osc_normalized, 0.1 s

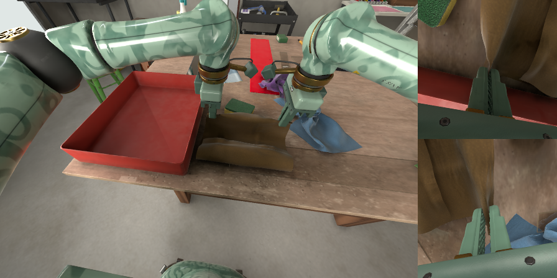R 573 -162 72, 7 0 -100, 100 0 7, 8. L 575 44 73, 8 1 -100, -100 1 -8, 2. Base. Head 8 52. Camera 249 10 364, 61 9 -79, 14 -99 0

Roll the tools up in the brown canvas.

[-0.024, -0.003, 0.033, -0.012, -0.016, 0.001, 0.87, -0.029, 0.003, 0.027, 0.001, -0.015, 0.003, 0.98, 0.000, 0.000, 0.000, 0.000, 0.000]
